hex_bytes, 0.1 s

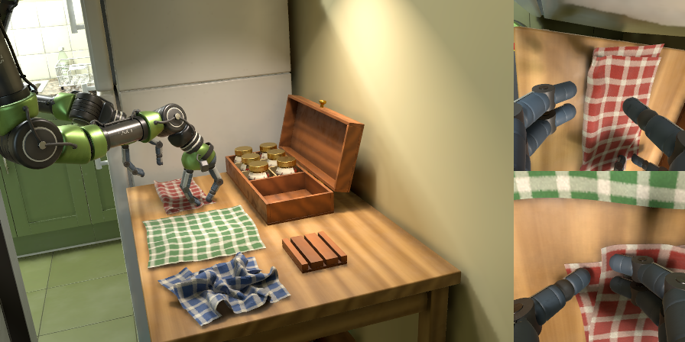R -179 506 1264, -1 100 0, -93 -1 -38, 17, tips 0 -17 144, 12 18 145, -12 17 146. L -342 447 1400, 33 94 12, 88 -35 32, 43, tips 0 31 146, 12 -29 147, -12 -29 147. Base. Camera 522, -2 33 94, 100 7 0

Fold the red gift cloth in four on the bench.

8047F580C800800800CFB800800800800800800800800800800800800800800800A88800800800800800800800800800800800800
